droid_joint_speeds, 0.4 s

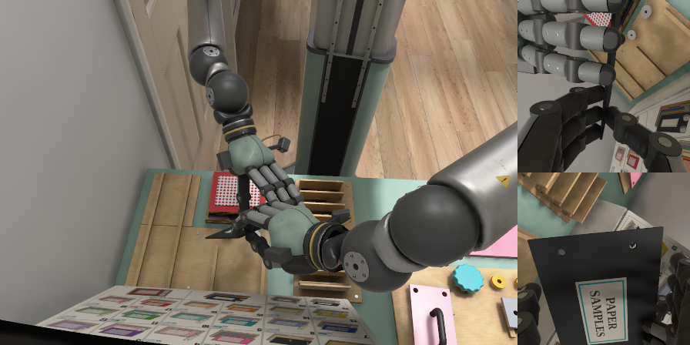R joints -19 22 -16 118 -22 -31 -6, 473 -84 177, 68 49 -54, 17 61 77, 126, tips 0 -76 145, 23 74 147, 0 74 147, -23 74 146. L joints 73 16 -92 65 -53 31 5, 540 -89 240, -27 -70 -66, 63 39 -67, 0, tips 0 8 144, 23 -7 147, 0 -7 146, -23 -7 147. Torso joints 912. Base. Camera 793 0 783, -55 -17 -82, -26 96 -2

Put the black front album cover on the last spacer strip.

[0.00, 0.00, 0.00, 0.00, 0.00, 0.00, 0.00, 0.09, 0.000, 0.026, 0.000, 0.000, -0.026, 0.000, 0.000, -0.025, 0.001, 0.000, -0.030, 0.002, 0.00, 0.00, 0.00, 0.00, 0.00, 0.00, 0.00, 1.00, 0.000, 0.000, 0.000, 0.000, 0.000, 0.000, 0.000, 0.000, 0.000, 0.000, 0.000, 0.000, 0.000, 0.000, 0.000, 0.000]
